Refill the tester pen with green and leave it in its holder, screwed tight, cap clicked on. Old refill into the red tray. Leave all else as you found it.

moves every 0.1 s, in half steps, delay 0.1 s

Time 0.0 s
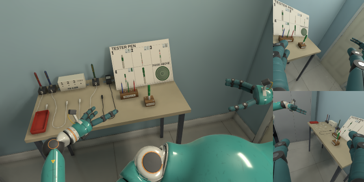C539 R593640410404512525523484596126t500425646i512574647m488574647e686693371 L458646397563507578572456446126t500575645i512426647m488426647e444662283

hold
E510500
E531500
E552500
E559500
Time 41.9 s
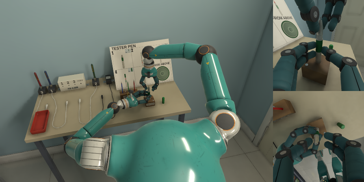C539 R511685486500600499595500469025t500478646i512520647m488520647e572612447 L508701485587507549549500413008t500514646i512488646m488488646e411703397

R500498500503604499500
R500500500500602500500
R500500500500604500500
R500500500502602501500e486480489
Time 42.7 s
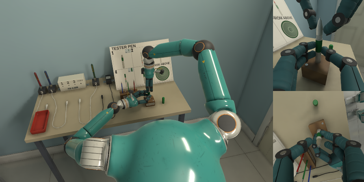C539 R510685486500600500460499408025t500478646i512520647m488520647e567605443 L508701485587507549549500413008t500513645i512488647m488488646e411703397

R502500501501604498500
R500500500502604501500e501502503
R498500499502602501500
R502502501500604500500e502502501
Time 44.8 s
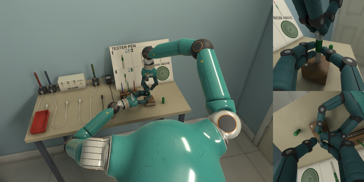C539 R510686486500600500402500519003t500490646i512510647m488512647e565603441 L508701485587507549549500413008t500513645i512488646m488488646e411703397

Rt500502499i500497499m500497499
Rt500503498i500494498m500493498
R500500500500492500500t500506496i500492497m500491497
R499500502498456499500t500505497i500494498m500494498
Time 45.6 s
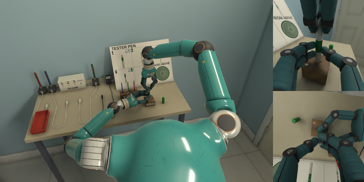C539 R510686487500600500414500449000t500492645i512506646m488510646e568608444 L508701485587507549549500413008t500513645i512488646m488488646e411703397

R496500502498394499500t500506497i500496498m500494498
R495500501500396500500
R496500500500394500500t500506497
R496500500498394499500m500494498
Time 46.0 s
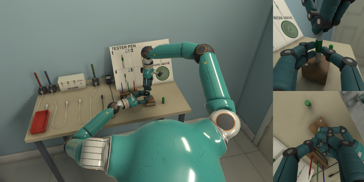C539 R509685487500600500477500403000t500492645i512505646m488510646e570613447 L508701485587507549549500413008t500513645i512488646m488488646e411703397

R496502500498394499500e503516507
R496500500498394499500
R497500498497396501500
R497500498499394502500
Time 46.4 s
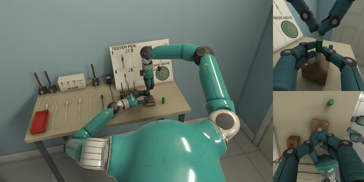C539 R508686487500600499562499422000t500492645i512505645m488509646e571617449 L508701485587507549549500413008t500513645i512488646m488488646e411703397

R498500496500394500500e508508502
R498500496500394500500
R499500495498394499500
R500502496498394499500
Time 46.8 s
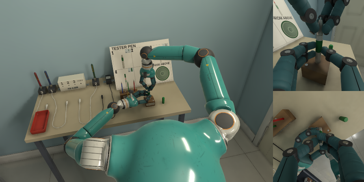C539 R508685486500600500598500480000t500492645i512505645m488509646e572619450 L508701485587507549549500413008t500513645i512488646m488488646e411703397

R500500496500394500500
R500500496500394500500e504510505
R500500496498394499500
R502500497498394499500
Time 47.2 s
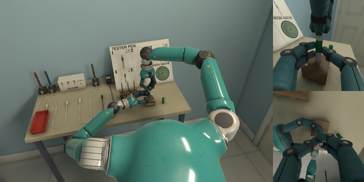C539 R508685486500600500582500558000t500492645i512505645m488509646e573622451 L508701485587507549549500413008t500513645i512488646m488488646e411703397

R504500498498396499500
R504500498497396501500e508510502
R504500498499394502500
R503500499500394500500
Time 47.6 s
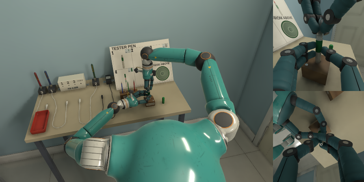C539 R509685485500600500516500599000t500493644i512505645m488509646e575625452 L508701485587507549549500413008t500513645i512488646m488488646e411703397

R503500502498394499500
R503500502498396499500e503506502
R503500502500402500500
R502500501500438500500
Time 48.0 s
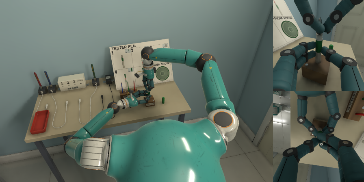C539 R510685485500600500442500581000t500493644i512505645m488509646e576627452 L508700485587507549549500413008t500513645i512488646m488488646e411703397

R500502500500478500500
R500500500500496500500t500503499i500499500m500496499
R500500500
hold
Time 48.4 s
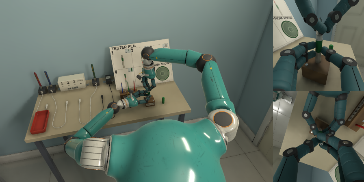C539 R510685485500600500434500575000t500492645i512505646m488509647e576628452 L508701485587507549549500413008t500513645i512488646m488488646e411703397

Rt500500499i500502500m500499499
Rt500495501i500508501m500504500
Rt500491501i500511501m500507500
Rt500491501i500511501m500507500
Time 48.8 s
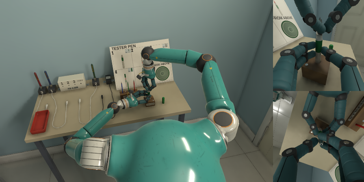C539 R510685485500600500434500576010t500486646i512512646m488514647e576628452 L508701485587507549549500413008t500513645i512488646m488488646e411703397

Ri500510501m500506500
Rt500498500i500504500m500503500
Ri500501500m500501500
R500500500500508500500i500499500m500499500
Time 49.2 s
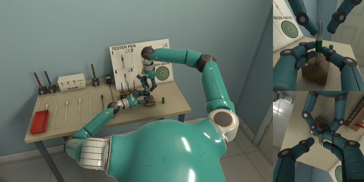C539 R510685485500600500434500576018t500482646i512518646m488518647e576628452 L508701485587507549549500413008t500513645i512488646m488488646e411703397

R498500499500544500500
R497500498500582500500
R497500498500600500500
R496500500502604501500e496486495
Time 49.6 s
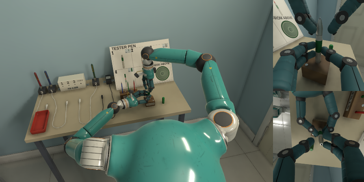C539 R509685485500600499481501598017t500482646i512517646m488517646e575627452 L508701485587507549549500413008t500513645i512488646m488488646e411703397

R496500500502604501500
R497500501500604500500
R496500502500604500500e491484495
R496500502502604501500 Li500510496m500512495
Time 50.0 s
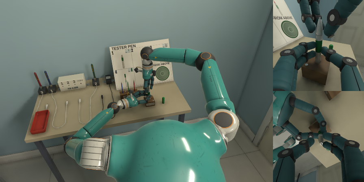C539 R508686485500600499556501583017t500482646i512517646m488517646e574623451 L508701485587507549549500413008t500513645i512488646m488488646e411703397

R498498503502604501500
R500500504500604500500
R500500504500604500500
R501502503501606498500e494486494
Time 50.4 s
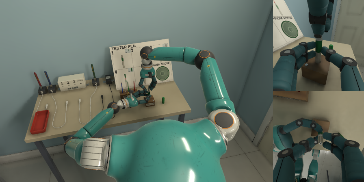C539 R508686486500600499600500508017t500482646i512517646m488517646e573621450 L508701485587507549549500413008t500513645i512487646m488488646e411703397

R501500503503604499500
R501498503502604501500
R502500504500604500500e494486494
R502500504500606500500
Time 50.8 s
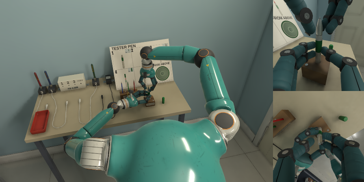C539 R508685487500600500582500442017t500482646i512517646m488517646e572618449 L508701485587507549549500413008t500513645i512487646m488488646e411703397

R502500504502604501500
R503500502502604501500e493478491
R504500500500604500500
R504500500500604500500
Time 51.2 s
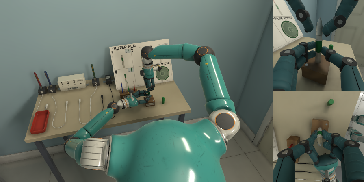C539 R509685487500600500516500401017t500482646i512517646m488517646e570614447 L508700485587507549549500413008t500513645i512487646m488488646e411703397

R504500500501604498500
R503500499501606498500
R503500499502606501500
R504500498502606501500
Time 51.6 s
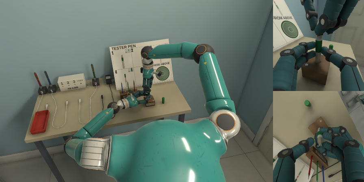C539 R510685487500600500433500426017t500482646i512517646m488517646e569611446 L508701485587507549549500413008t500513645i512487646m488488646e411703397

R504498498502604501500e489476487
R502500497500604500500
R502500497500604500500
R502500497502596501500
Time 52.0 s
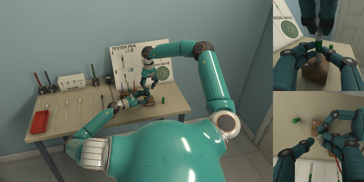C539 R510686486500600500400500495017t500482646i512517646m488517646e567606443 L508701485587507549549500413008t500513645i512487646m488488646e411703398

R501500498500560500500
R501500498500522500500
hold
hold
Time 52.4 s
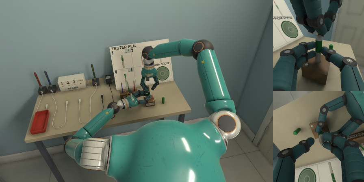C539 R510685486500600500401500513017t500482646i512517646m488517646e566604442 L508701485587507549549500413008t500513645i512487646m488488646e411703398

Rt500505500i500496500m500496500
R497500501i500495500m500495500
Rt500505500i500495500m500495500
R498500499t500505500i500495500m500495500
Rt500505500i500495500m500495500
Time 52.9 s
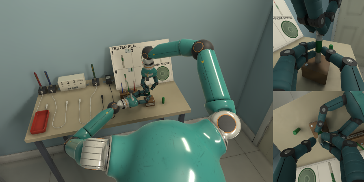C539 R510685486500600500401500513008t500488646i512512647m488513647e566604442 L508701485587507549549500413008t500513645i512487646m488488646e411703398

Rt500505500i500495500m500494500
Rt500503500i500495500m500494500
Rt500502499i500499499m500498499
Rt500505497i500497498m500496497
Rt500508496i500495497m500494496
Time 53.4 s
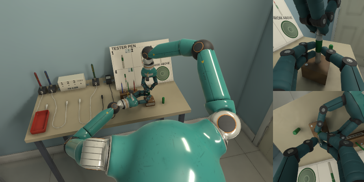C539 R510685486500600500401500513001t500491646i512509647m488510647e566604442 L508701485587507549549500413008t500513645i512488646m488488646e411703398

Rt500508496m500493497
Ri500495498
hold
hold
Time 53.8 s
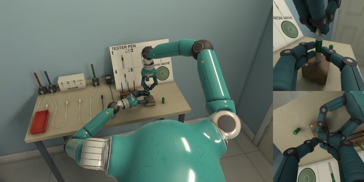C539 R510685486500600500401500513000t500493645i512506645m488510647e566604442 L508701485587507549549500413008t500513645i512488646m488488646e411703398

R500498500500492500500
R501500503500456500500
R501500503498416499500
R500500504498400499500
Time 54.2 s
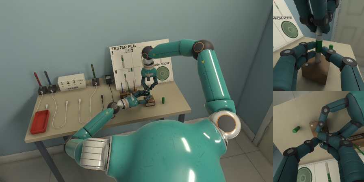C539 R510685486500600500401500489000t500493645i512506645m488509647e567607443 L508700485587507549549500413008t500513645i512488646m488488646e411703398

R498500503500396500500
R496500502500394500500e507514509
R496500502498394499500
R495500501498394499500
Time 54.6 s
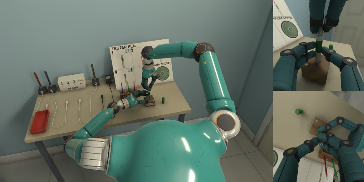C539 R510685487500600500438500422000t500493645i512506645m488509647e569610446 L508700485587507549549501413008t500513645i512488646m488488646e411703397

R497500501498394499500
R497498501500394500500
R496500500500396500500 Li500509497
R497500498498396499500
